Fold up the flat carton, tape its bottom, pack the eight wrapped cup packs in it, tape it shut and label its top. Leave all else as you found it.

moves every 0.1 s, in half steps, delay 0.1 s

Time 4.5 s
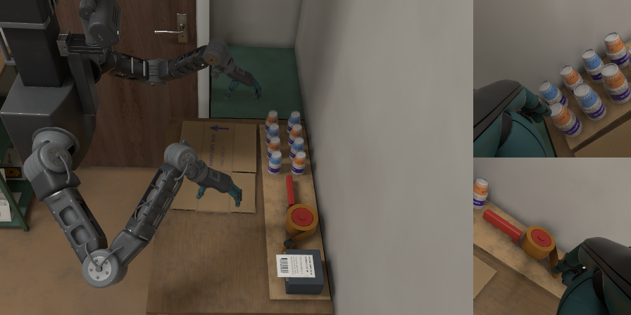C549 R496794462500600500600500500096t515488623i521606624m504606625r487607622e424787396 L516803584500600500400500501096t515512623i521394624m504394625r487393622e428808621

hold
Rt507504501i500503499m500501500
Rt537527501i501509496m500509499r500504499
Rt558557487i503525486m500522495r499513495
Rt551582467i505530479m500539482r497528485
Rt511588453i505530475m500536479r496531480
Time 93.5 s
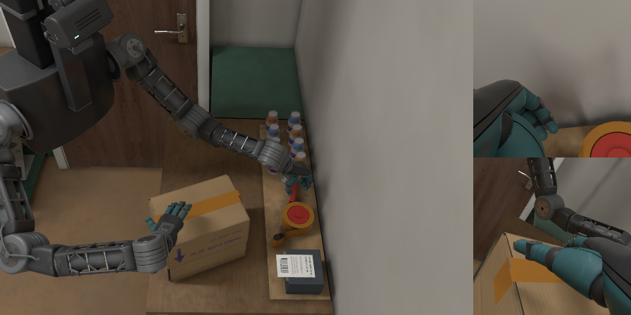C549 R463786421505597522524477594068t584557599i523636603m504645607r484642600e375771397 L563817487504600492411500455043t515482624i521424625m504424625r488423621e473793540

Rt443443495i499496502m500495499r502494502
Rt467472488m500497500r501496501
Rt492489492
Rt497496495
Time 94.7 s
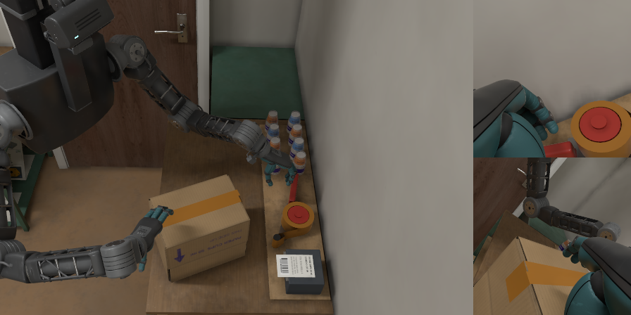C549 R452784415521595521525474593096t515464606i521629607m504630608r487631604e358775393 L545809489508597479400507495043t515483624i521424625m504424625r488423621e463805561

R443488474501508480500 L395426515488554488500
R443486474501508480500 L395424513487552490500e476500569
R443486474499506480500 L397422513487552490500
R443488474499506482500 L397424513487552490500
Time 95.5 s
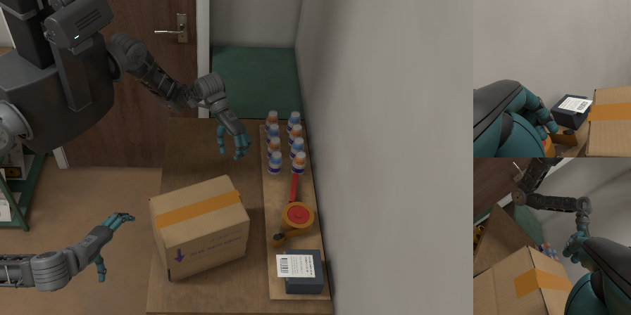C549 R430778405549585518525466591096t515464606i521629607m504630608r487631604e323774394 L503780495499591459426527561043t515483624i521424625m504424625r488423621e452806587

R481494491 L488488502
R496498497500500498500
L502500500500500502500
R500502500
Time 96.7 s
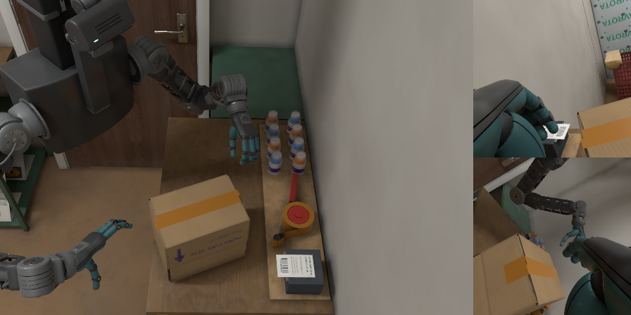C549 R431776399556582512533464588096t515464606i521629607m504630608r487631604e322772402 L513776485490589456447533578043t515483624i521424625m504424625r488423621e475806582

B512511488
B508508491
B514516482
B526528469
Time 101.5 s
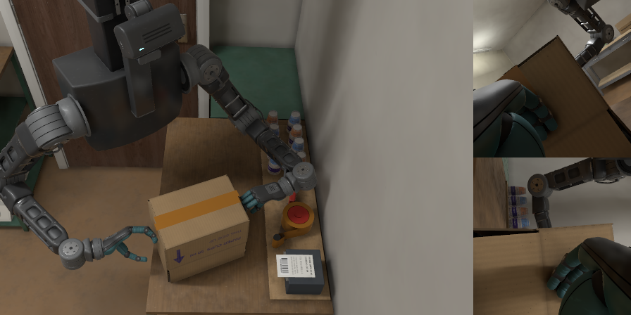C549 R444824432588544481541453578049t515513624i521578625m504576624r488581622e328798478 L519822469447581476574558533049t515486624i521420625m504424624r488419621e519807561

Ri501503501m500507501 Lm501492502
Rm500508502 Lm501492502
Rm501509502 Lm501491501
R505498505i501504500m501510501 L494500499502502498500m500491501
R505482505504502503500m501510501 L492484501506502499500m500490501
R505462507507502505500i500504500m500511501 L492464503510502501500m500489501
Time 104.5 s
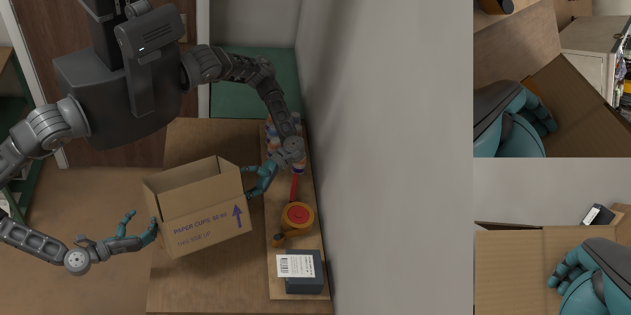C549 R441803447535493593594508466052t515513624i521581625m503580625r488581622e320779441 L514799480407474473504421561053t515487624i521420625m504417625r488419621e531780595

R527526494555496526500m501511501 L509526477558494519500i501495500
R527530494549496521500 L509532479552496516500m499495502
R525538494542496518500 L507538479545498513500
R525542498534494515500e535542509 L505542482537498511500m499496502
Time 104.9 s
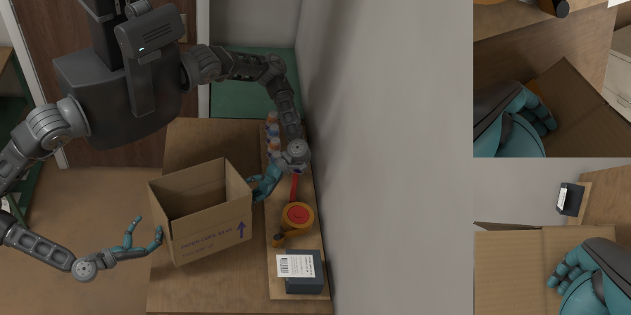C549 R445808443538467586590536474052t515513624i521580625m504580625r488581622e325786441 L519806475411479459511404526054t515487624i521418625m504416625r488419621e540773590

R518544501525496510500e534544519 L500544486527498510500i500498501m500497502
R514540502517496507500m501510501e530538518 L496542489519500509500i500499501
R509532505512496502500e523528511 L493534493m500498502
R509522505m501510502e519520507 L491526495i500499500
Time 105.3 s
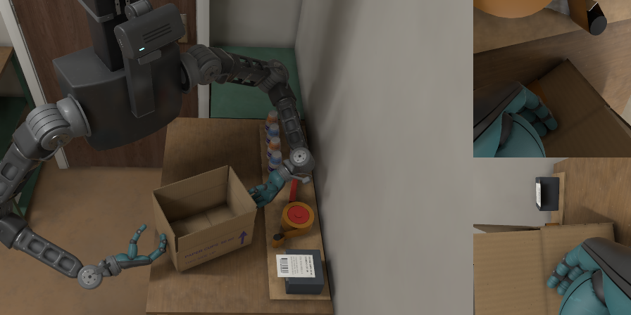C549 R447817441541457581586547482052t515513624i521580625m504581625r488581622e331793443 L521815473413484454514401508054t515487624i521418626m504417626r488419621e542776584

R507510507503498496500 L488516496500500502500m500497501
L490508499
R497502504i500501501 L496504501m500493501
R488502498 L501502504i500493500m500492501
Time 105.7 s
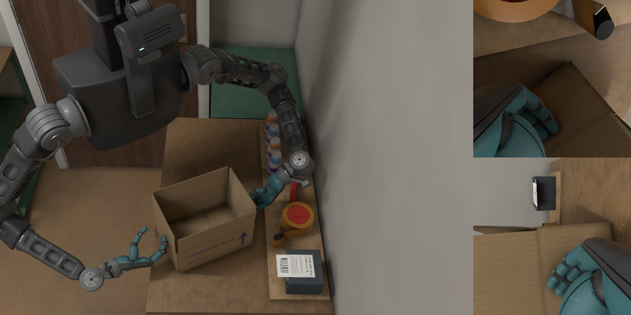C549 R448819441540456580587547482051t515513624i521580625m506578626r488581622e332794444 L521817473413484454514401508049t515487624i521422625m504422626r488419621e541777583

R475502490m498512500 L513500508
R470500484m498508499 L521498511i500499500
R478498487m499496499 L517500509i500503500m500502499
R491500495m500491499 Lm500504499
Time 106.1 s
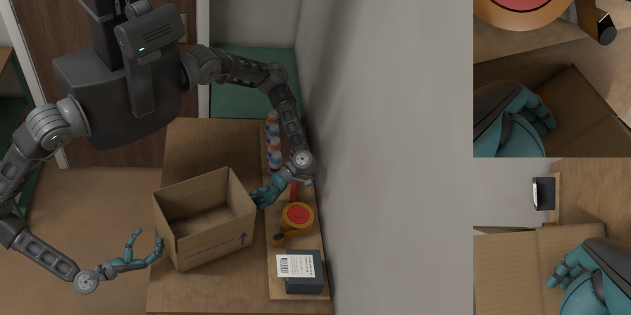C549 R444819440540455580587546483057t515513624i521581626m504591627r488581622e330793444 L523817474413483454515401508056t515487624i521416625m504415627r488419621e541777584

R498500500m500491499 Lm500505499
hold
Rm500498500 L500498500
R500494500m500499500 L500494500
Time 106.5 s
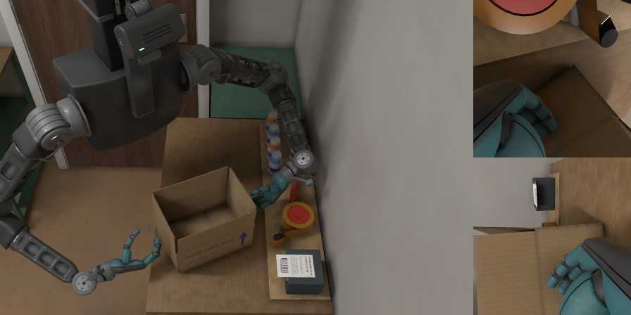C549 R442819439539455580587546483053t515513624i521581626m504581625r488581622e330792444 L524817475413483454515401508052t515487624i521419625m504420625r488419621e541777584

R500486500e500486498 L502488500e500486500
R500478500e500474498 L502478500e500476498
R500470500e502466500 L500468500e500466498
R500462500e500460500 L498460500e500460500
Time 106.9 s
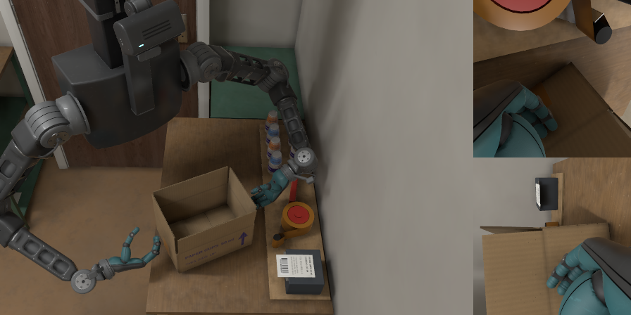C549 R442816439539455580587546483053t515513624i521581626m504581625r488581622e330790444 L524814475413483454515401508052t515487624i521419625m504420625r488419621e542774584

R500452500e498454500 L500452500e502454500
R500444500e496450497 L500444500e502450502
R500446500e496452499 L500446500e502452502
R500452500e498454500 L500454500e500454500
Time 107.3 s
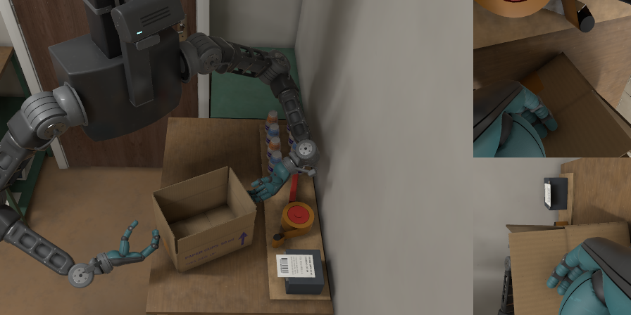C549 R442806439539455580587546483053t515513624i521581626m504581625r488581622e330781444 L524803475413483454515401508052t515487624i521419625m504420625r488419621e542765584

R500458500e500456500 L500458500e500456498
R500456500e500456500 L500456500e500456498
R500456500e500456500 L500456500e500456500
R500458500e500456500 L500458500e500458498
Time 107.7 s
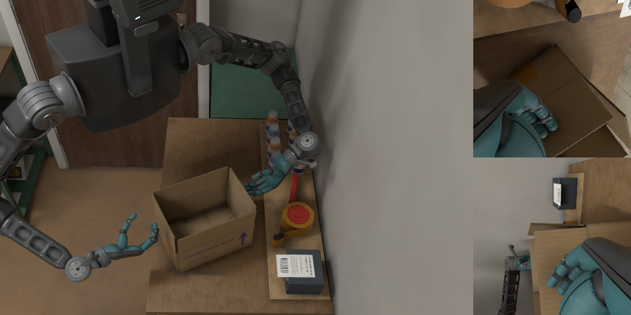C549 R442796439539455580587546483053t515513624i521581626m504581625r488581622e329772444 L524794475413483454515401508052t515487624i521419625m504420625r488419621e542756584

R500456500e500456500 L500456500e500456500
R500456500e500456500 L500458500e500458500
R500454500e500456500 L500456500e500456500
R500458500e500456500 L500458500e500458498
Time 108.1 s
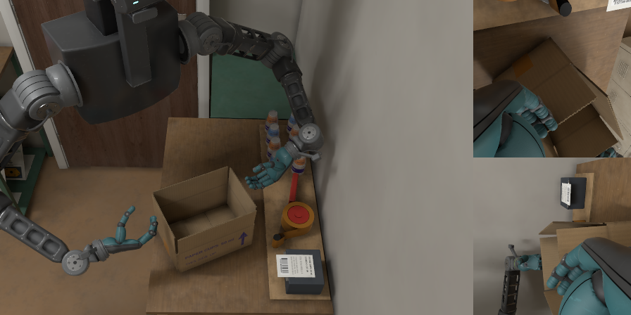C549 R442787439539455580587546483053t515513624i521581626m504581625r488581622e329763444 L524785475413483454515401508052t515487624i521419625m504420625r488419621e542747584

R500456500e500456500 L500454500e500456500
R500458500e500458500 L502456500e500458500
R500458500e500458502 L500458500e500458500
R500458500e500458500 L500458500e500458498
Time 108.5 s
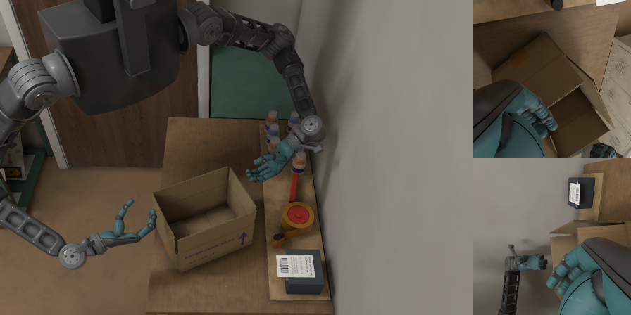C549 R442779439539455580587546483053t515513624i521581626m504581625r488581622e329754443 L524776475413483454515401508052t515487624i521419625m504420625r488419621e542738584

R500458500e502458500 L500460500e500458498
R500458500e500458500 L500458500e500458498
R500458500e500458500 L500458500e500458500
R500458500e500458500 L500458500e500458500
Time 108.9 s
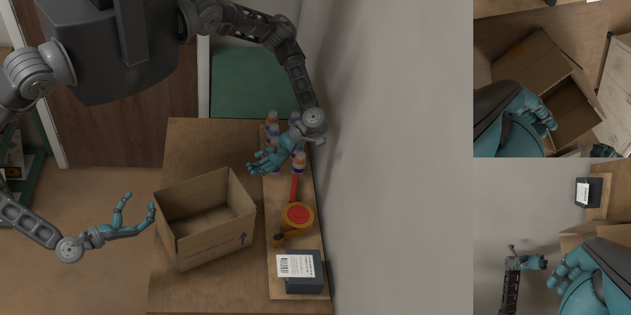C549 R442770439539455580587546483053t515513624i521581626m504581625r488581622e329745444 L524768475413483454515401508052t515487624i521419625m504420625r488419621e542729584

R500458500e500458500 L500458500e500458500
R500458500e500458500 L500458500e500458500
R500458500e500458500 L500458500e500458500
R500458500e500458500 L500458500e500458500
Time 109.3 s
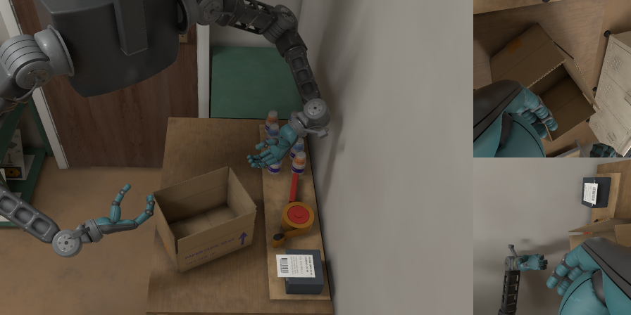C549 R442761439539455580587546483053t515513624i521581626m504581625r488581622e329736444 L524759475413483454515401508052t515487624i521419625m504420625r488419621e542721584

R500460500e502458500 L500460500e500460498
R500464500e504460503 L500464500e498462498
R500474500e506466503 L500474500e498468498
R500484500e504478501 L500484500e498478498
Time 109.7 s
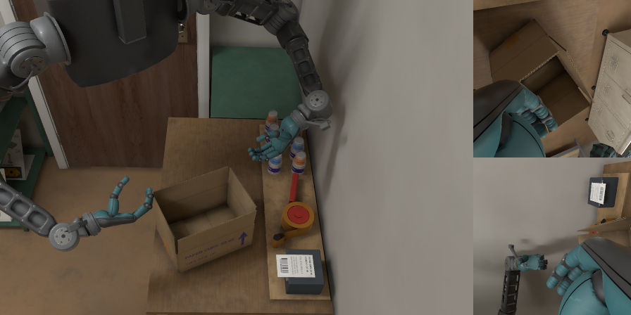C549 R442753439539455580587546483053t515513624i521581626m504581625r488581622e329728444 L524751475413483454515401508052t515487624i521419625m504420625r488419621e542712584

Re500492500 L500492500
hold
R500498500
hold
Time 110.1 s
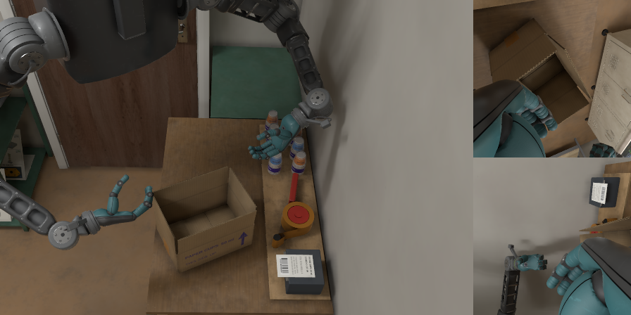C549 R442752439539455580587546483053t515513624i521581626m504581625r488581622e330725444 L524750475413483454515401508052t515487624i521419625m504420625r488419621e542710584

hold
B499499501
B494493511
B487482529
B479471547
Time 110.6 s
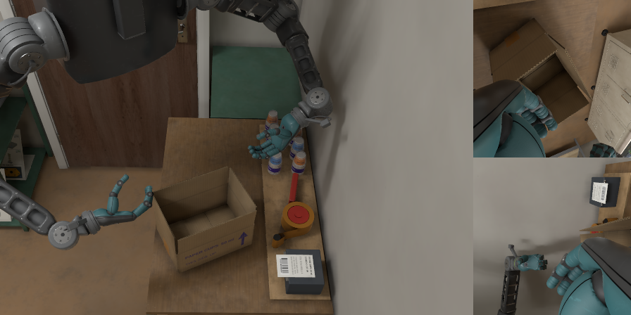C549 R442752439539455581587546484053t515513624i521581626m504581625r488581622e329725443 L524750476413483454515401508052t515487624i521419625m504420625r488419621e540710585

B474466556
B473468554
B478476543
B488487524
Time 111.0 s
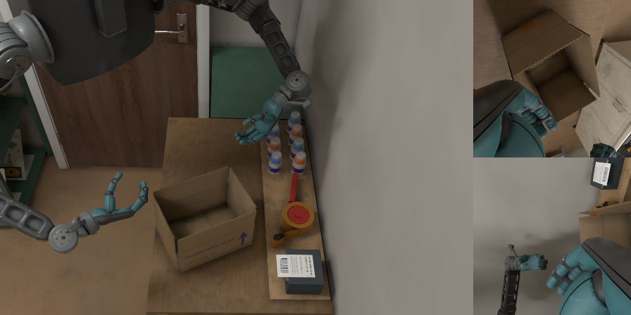C549 R437752443527455585589546497053t515513624i521581626m504581625r488581622e326725430 L512750490421483442514401510052t515487624i521419625m504420625r488419621e514710600

hold
hold
hold
hold
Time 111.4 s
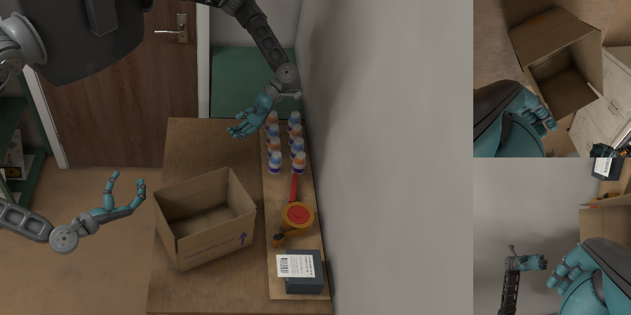C549 R436752444523455586589546500052t515513624i521581626m504581625r488581622e325725427 L509750494423483438513401511052t515487624i521419625m504420625r488419621e506710605

hold
hold
L525522524485500478500t500502500i500498500m500498500r500498500
L550544548472500456500
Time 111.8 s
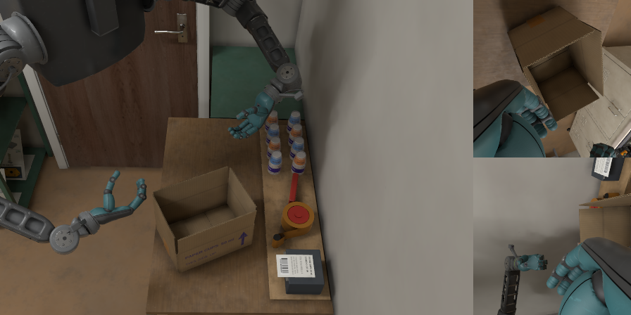C549 R436752444523455586589546500052t515513624i521581626m504581625r488581622e325725427 L510750494423483439513401511052t515487624i521419625m504420625r488419621e506710605

L563556566466502444500i500499500
L561554565466502442500
L561556567470504441500
L562556572474506440500
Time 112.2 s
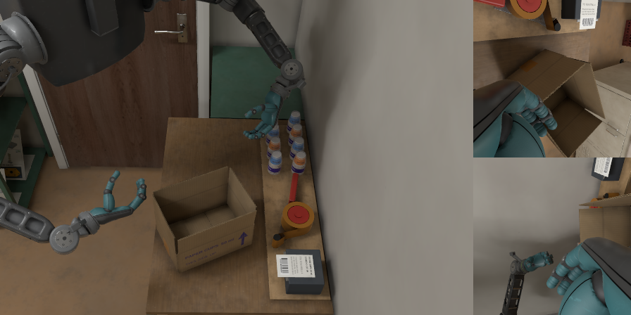C549 R436752444523455586589546500052t515513624i521581626m504581625r488581622e325725427 L521760505419496442481407533055t515488624i521418625m504418625r488418621e502708610

L564556574479506438500
L561556578483508435500
L559556581489510434500
L561556584493512434500e472510512
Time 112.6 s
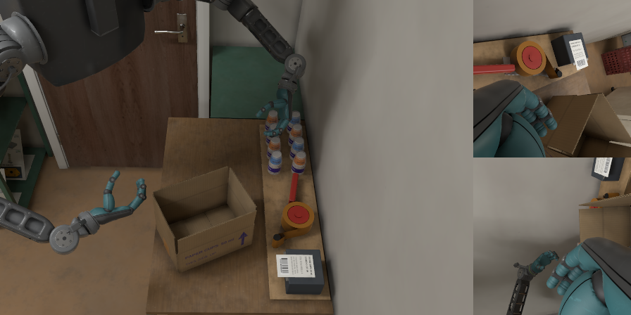C549 R436752444523455586589546500052t515513624i521581626m504581625r488581622e325725427 L534773520420522444447430548055t515488624i521418625m504418625r488417621e495710614

L560558588499512435500e475510508
L557560591503514436500e473514506
L553560595509516437500e473514506
L553560597513516437500e475514504
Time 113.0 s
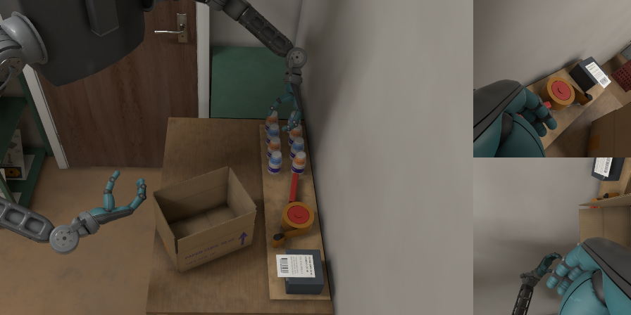C549 R436752444523455586589546500052t515513624i521581626m504581625r488581622e325725427 L547786538434555449426461555055t515488624i521418625m504418625r488417621e490713616

L552558601519518438500
L550558602525520441500
L546558604530522444500
L543556607534524446500
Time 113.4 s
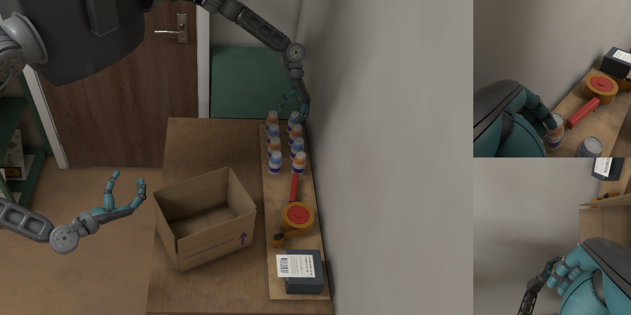C549 R436752444523455586589546500052t515513624i521581626m504581625r488581622e325725427 L558799559458583464422488562055t515488624i521418625m504418625r488417621e485716616

L541556609536524449500
L538552602535522453500e493512493
L523534566525514469500
L510514526
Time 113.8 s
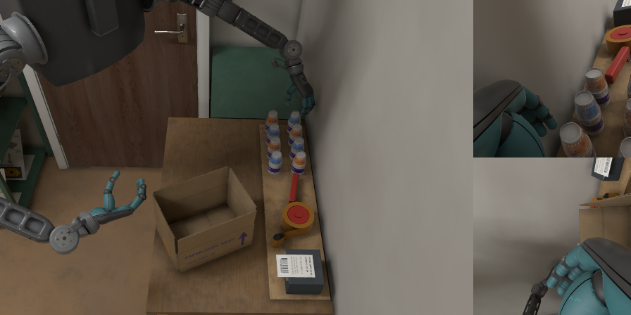C549 R436752444523455586589546500052t515513624i521581626m504581625r488581622e325725427 L568811581488599489431500572055t515488624i521418625m504418625r488417621e483719615

hold
hold
hold
hold
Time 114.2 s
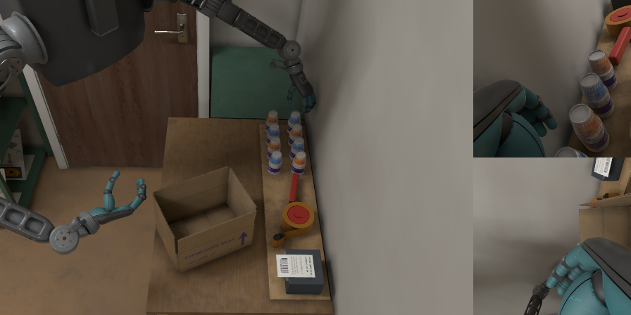C549 R436752444523455586589546500052t515513624i521581626m504581625r488581622e325725427 L570813584494600494433500574055t515488624i521418625m504418625r488417621e483719615

hold
L500500498
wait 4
Le491516491
Le483530481
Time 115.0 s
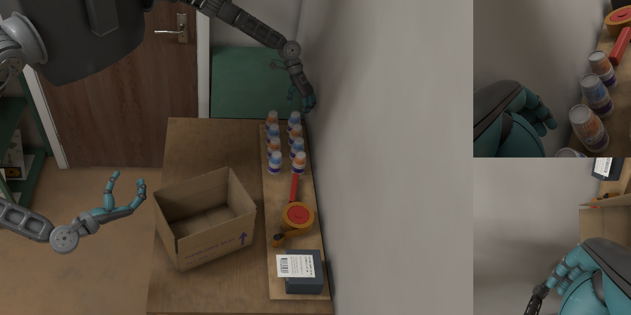C549 R436752444523455586589546500052t515513624i521581626m504581625r488581622e325725427 L570813584493600494433500574055t515488624i521418625m504418625r488417621e483719615

L500500500e477540474
Le480538471
L500500502e484534471
Le491520480
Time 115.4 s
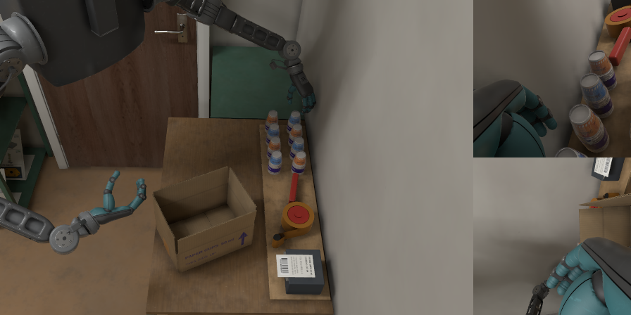C549 R436752444523455586589546500052t515513624i521581626m504581625r488581622e325725427 L570813584494600494433500574055t515488624i521418625m504418625r488417621e479726610

hold
hold
hold
hold
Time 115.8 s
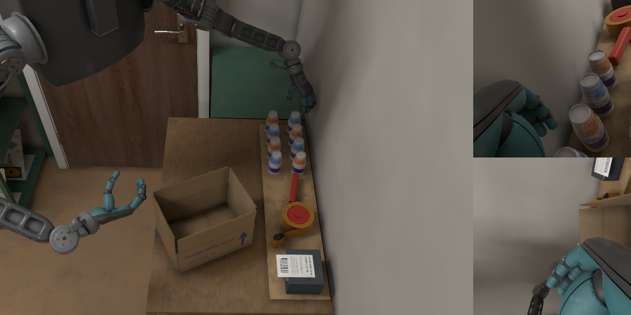C549 R436752444523455586589546500052t515513624i521581626m504581625r488581622e325725427 L570813584494600494433500574055t515488624i521418625m504418625r488417621e478729608

L498524498
L497550493
L497564493
L499556496t500493500i500506500m500506500r500506500
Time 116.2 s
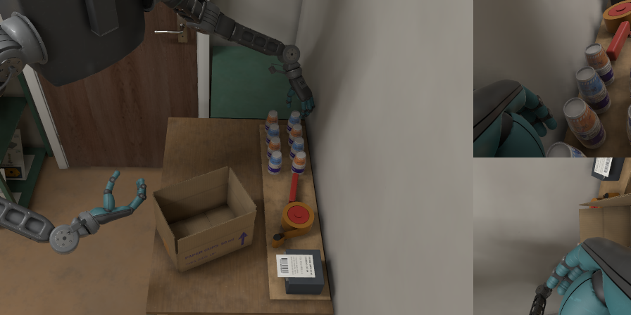C549 R436752444523455586589546500052t515513624i521581626m504581625r488581622e325725427 L570819583493600494433500574055t515488624i521418625m504418625r488417621e479730605

L500536500t500487500i500512500m500512500r500512500
L500518500i500512500m500512500r500512500
Lt500490500i500512500m500511500r500511500
Lt500503500i500506500m500500499r500505500
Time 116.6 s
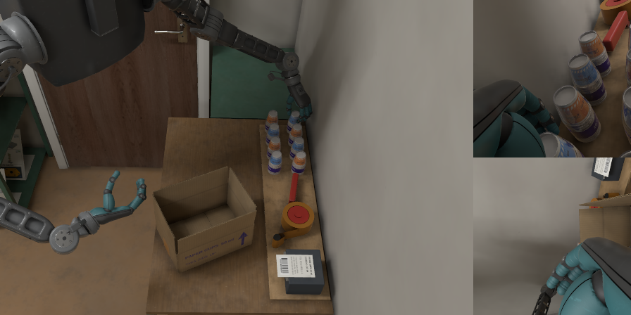C549 R436752444523455586589546500052t515513624i521581626m504581625r488581622e325725427 L570826583494600494433500574036t515479624i521429626m504427626r488429622e482733600

Lt500498499i500501499m500501499r500504500
Lt500492498i499502499m500501499
Lt501486498i499503499m500503500
L500496500t500492499i500503499
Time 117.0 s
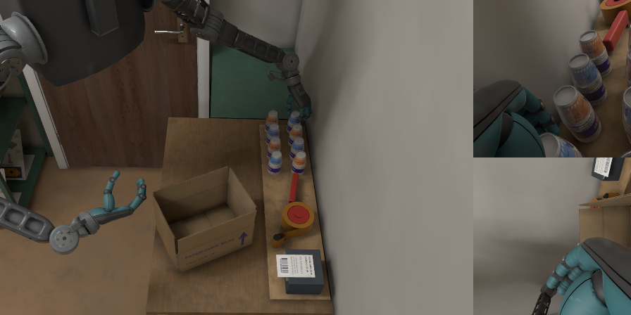C549 R436752444523455586589546500052t515513624i521581626m504581625r488581622e325725427 L570826583494600494433500574036t515479624i521430625m504427625r488434622e482733600

L500468500i500505499m500504499r500501500
L502434500m500505499
L502396500
L500372498500502500500
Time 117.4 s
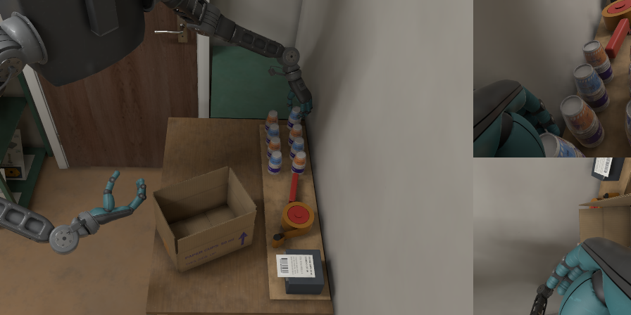C549 R436752444523455586589546500052t515513624i521581626m504581625r488581622e325725427 L570817583494600494433500574035t515479624i521430625m504428626r488435622e480731604

L496364489500512500500
L489364480500522500500t500491498
L479370465500538502500t500489498i500505499
L467376451502550502500e511448538
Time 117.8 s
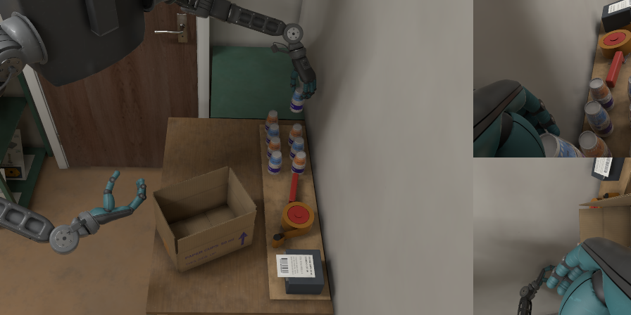C549 R436752444523455586589546500052t515513624i521581626m504581625r488581622e325725427 L568790581494600496441500581034t515479624i521430625m503428626r488435621e474722616

L455392433504558503500m501505498
L443414417504560503500
L432446401502556502500
L423472392502552502500
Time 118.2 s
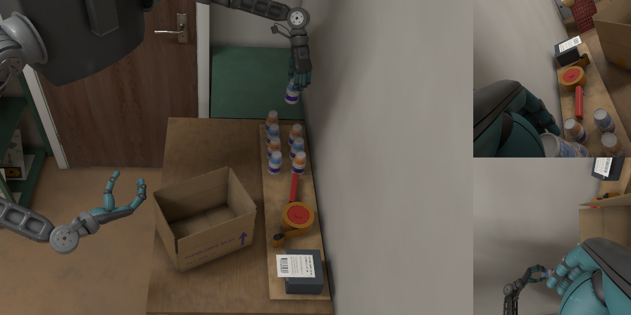C549 R436752444523455586589546500052t515513624i521581626m504581625r488581622e325725427 L558770567492600501476497597034t515478624i522431625m504428625r488435621e476713623

L419492387502548500500e522490499
L419500387502546500500
L419504387502546500500
L420504385502546500500
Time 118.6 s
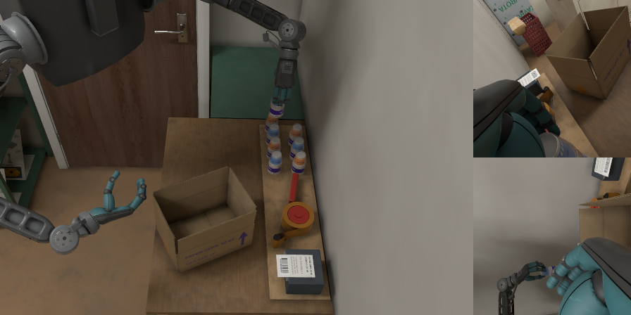C549 R436752444523455586589546500052t515513624i521581626m504581625r488581622e325725427 L541768545493600506510494599034t515478624i522431625m504428625r488435621e480711622

L420504385502544498500
L419504387502544498500
L419504389502544500500
L419504387502544500500e555542425
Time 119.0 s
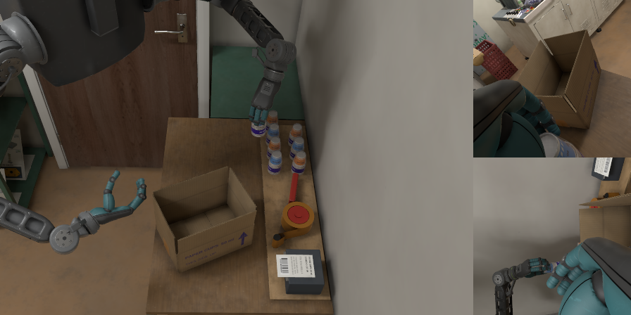C549 R436752444523455586589546500052t515513624i521581626m504581625r488581622e325725427 L524768523497599511541491591034t515478624i522431625m504428625r488435621e492710617

L419504387502544500500e538566406
L418504385502544500500t501491499e528576391
L417504387502544500500t500493499i499504499m500504499e522572380
L417504387502544500500t501491499m500505499e517566371
